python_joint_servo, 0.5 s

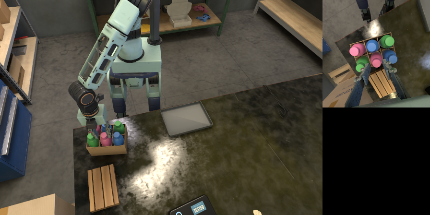R joints -22 42 -48 111 43 48 -51, 467 -120 972, -1 2 -100, -1 100 2, 43. Torso joints 443. Base. Camera 909 104 1747, -60 5 -80, 6 100 2
arm.servo_j([-0.377, 0.725, -0.841, 1.938, 0.744, 0.841, -0.893])
arm.gripper.move(0.043)
torso.move(0.443)
base.move(0.000, 0.000, 0.000)

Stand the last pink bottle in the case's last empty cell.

arm.servo_j([-0.547, 0.535, -1.023, 1.994, 0.577, 0.955, -0.791])
